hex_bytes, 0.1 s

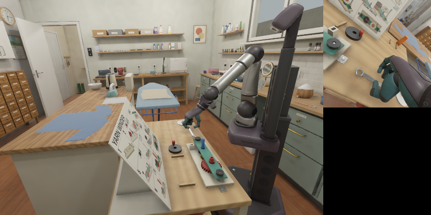R 163 438 831, 0 100 0, -100 0 -9, 12, tips 18 28 107, 18 67 108, 6 43 75, -10 40 66, -22 39 60. Base. Camera 469, -1 33 94, 100 4 0

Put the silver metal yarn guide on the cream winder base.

7F37FD861800800800DEF800800800800800800800800800800800800800800800800800800
